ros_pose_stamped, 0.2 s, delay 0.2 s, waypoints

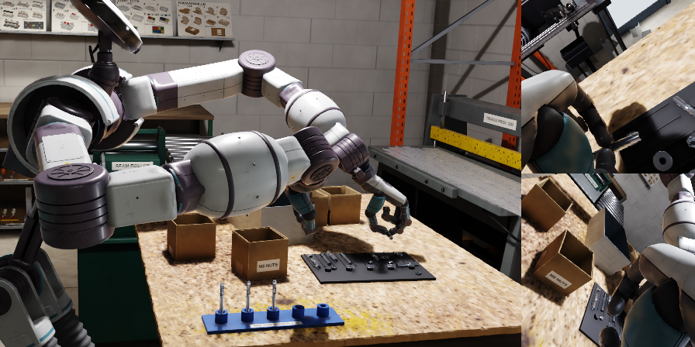R 601 -292 187, 26 26 -93, -21 95 21, 6, tips 24 40 133, 27 77 136, 9 54 93. L 857 91 58, 0 -4 -100, -99 -14 1, 0, tips 25 -45 132, 28 -70 135, 9 -56 78. Base. Camera 481 -1726 615, 1 98 -21, 100 0 4
right_pose: {position: {x: 0.6008, y: -0.2923, z: 0.1871}, orientation: {x: -0.089, y: 0.978, z: 0.121, w: 0.141}}
right_gripper: {position: 0.0056}
right_thumb: {thumb_x: 0.0240, thumb_y: 0.0395, thumb_z: 0.1332}
right_index: {index_x: 0.0266, index_y: 0.0773, index_z: 0.1356}
right_middle: {middle_x: 0.0089, middle_y: 0.0539, middle_z: 0.0930}
left_pose: {position: {x: 0.8566, y: 0.0911, z: 0.0575}, orientation: {x: 0.754, y: -0.656, z: 0.012, w: 0.014}}
left_gripper: {position: 0.0000}
left_thumb: {thumb_x: 0.0247, thumb_y: -0.0447, thumb_z: 0.1325}
left_index: {index_x: 0.0278, index_y: -0.0695, index_z: 0.1351}
left_middle: {middle_x: 0.0088, middle_y: -0.0555, middle_z: 0.0785}
base: {forward: 0.0000, left: 0.0000, turn_left: 0.000}

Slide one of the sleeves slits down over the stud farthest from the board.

right_pose: {position: {x: 0.6629, y: -0.2064, z: 0.2307}, orientation: {x: -0.063, y: 0.963, z: 0.173, w: 0.195}}
right_gripper: {position: 0.0060}
right_thumb: {thumb_x: 0.0243, thumb_y: 0.0394, thumb_z: 0.1334}
right_index: {index_x: 0.0266, index_y: 0.0772, index_z: 0.1356}
right_middle: {middle_x: 0.0089, middle_y: 0.0539, middle_z: 0.0923}
left_pose: {position: {x: 0.8201, y: 0.0396, z: 0.1393}, orientation: {x: 0.673, y: -0.722, z: 0.102, w: 0.128}}
left_gripper: {position: 0.0002}
left_thumb: {thumb_x: 0.0243, thumb_y: -0.0474, thumb_z: 0.1312}
left_index: {index_x: 0.0283, index_y: -0.0667, index_z: 0.1337}
left_middle: {middle_x: 0.0088, middle_y: -0.0555, middle_z: 0.0784}
base: {forward: -0.0001, left: -0.0001, turn_left: 0.000}
